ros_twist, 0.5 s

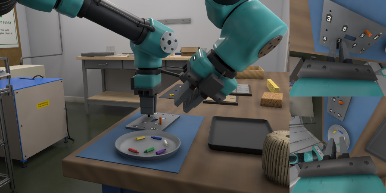R 708 -92 95, -13 67 -73, 57 -55 -61, 14. L 803 76 29, -1 1 -100, -94 -35 0, 13. Camera 249 -349 224, 77 60 -22, 62 -79 -2

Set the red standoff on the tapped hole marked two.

right_twist: {linear: {x: -0.032, y: 0.018, z: -0.003}, angular: {x: -0.29, y: -0.19, z: 0.22}}
right_gripper: {position: 0.014}
left_twist: {linear: {x: -0.016, y: 0.012, z: 0.067}, angular: {x: -0.10, y: -0.05, z: 0.22}}
left_gripper: {position: 0.013}
